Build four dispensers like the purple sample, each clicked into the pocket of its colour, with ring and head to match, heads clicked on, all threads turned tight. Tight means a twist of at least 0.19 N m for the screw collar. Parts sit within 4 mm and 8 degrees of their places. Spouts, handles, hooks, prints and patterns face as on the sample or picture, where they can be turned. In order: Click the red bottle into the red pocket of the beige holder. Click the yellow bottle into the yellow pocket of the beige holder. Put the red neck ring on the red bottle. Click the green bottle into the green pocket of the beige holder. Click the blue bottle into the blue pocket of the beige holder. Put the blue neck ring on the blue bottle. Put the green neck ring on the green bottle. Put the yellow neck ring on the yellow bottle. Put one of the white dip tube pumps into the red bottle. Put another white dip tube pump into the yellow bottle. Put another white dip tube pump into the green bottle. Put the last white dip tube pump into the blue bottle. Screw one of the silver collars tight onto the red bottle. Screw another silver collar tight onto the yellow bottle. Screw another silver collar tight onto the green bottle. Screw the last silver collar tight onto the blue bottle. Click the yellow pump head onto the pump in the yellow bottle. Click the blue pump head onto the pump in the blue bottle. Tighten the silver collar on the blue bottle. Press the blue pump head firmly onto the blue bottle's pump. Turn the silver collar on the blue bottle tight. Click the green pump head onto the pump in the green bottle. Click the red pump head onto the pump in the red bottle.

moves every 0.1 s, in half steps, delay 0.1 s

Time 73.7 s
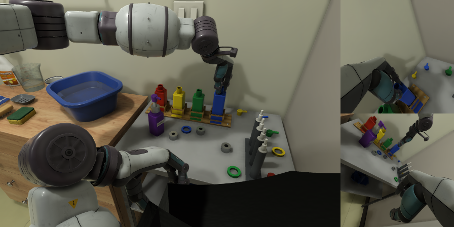C534 R496601312534592483568488573050t522523654i530593655m506593654e486626220 L549592424504600501440503420014t521460653i530423655m506428654e417524385

L500528500e502512499
L500514500e502508499
Le502504499
hold
L500502500
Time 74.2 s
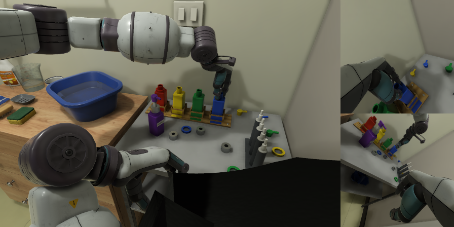C534 R496601312534592483568488573050t522523654i530593655m506593654e486626220 L549597424504600501440503420014t521460653i530423655m506428654e418526385

hold
L500500500
Lt502489497i499508497
Lt501494499i500504499m500501500
Lt500500501i501500500m500501500
Lt500501500i500499500m500499500
hold
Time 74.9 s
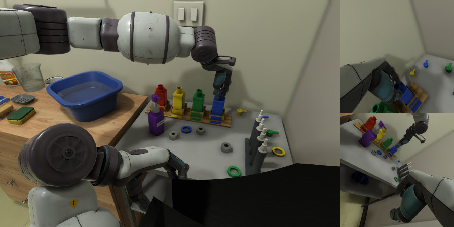C534 R496601312534592483568488573050t522523654i530593655m506593654e486626220 L549597424504600501440503420015t521461654i531423655m506428655e418526385

Lt500501499i499499500m500498500
Li500499500m500498500
L500500500499498498500t500505500i500495500m500494500
Lt501508500i500491500m500488500
L500500500500500500500
Li500496500
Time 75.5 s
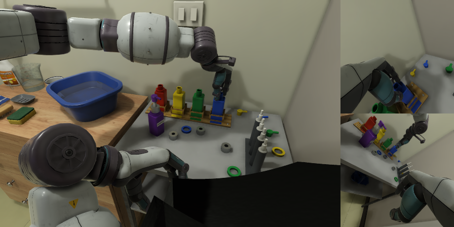C534 R496601312534592483568488573050t522523654i530593655m506593654e486626220 L549598424504600501440503420030t521467653i530415655m506418654e417526385

Li500501500m500498500
L500496500
L500488500
L500476500
L500466500
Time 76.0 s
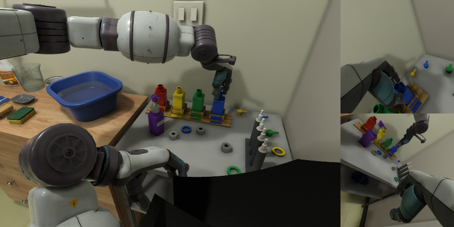C534 R496601312534592483568488573050t522523654i530593655m506593654e486626220 L549596424504600501440503420035t521470653i530415655m506414655e418526385

L500466500
L500476500e499482503
L500486500
hold
hold
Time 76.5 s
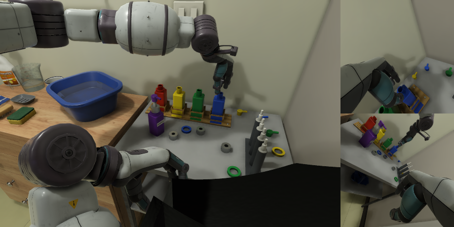C534 R496601312534592483568488573050t522523654i530593655m506593654e486627220 L549590424504600501440503420035t521470653i530415655m506414655e417522386

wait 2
Lt500504501i499493501m500505497
Lt500518503i497479503m501520483
Lt500533501i494467501m502529463
Lt500537498i493468498m502526452
Lt500528496i494476495m502510461
